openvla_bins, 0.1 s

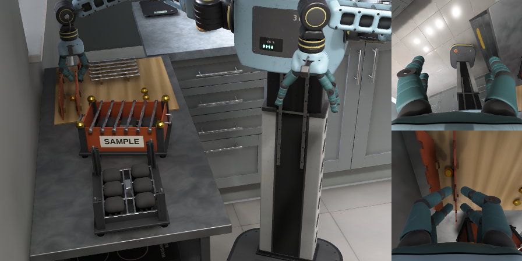R -410 -190 1982, 4 85 52, 98 -13 14, 14, tips 19 -15 131, 19 15 131, -19 15 131, -19 -15 131. L 267 -72 1389, 4 86 52, -94 -14 30, 112, tips 19 66 131, 19 -66 131, -19 -66 131, -19 66 131. Base. Camera 960, -4 -86 -51

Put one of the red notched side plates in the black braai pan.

128 128 128 128 128 128 33 128 128 128 128 128 128 128 128 128 128 128 128 128 128 128 128 128 128 255 128 128 128 128 128 128 128 128 128 128 128 128 128 128 128
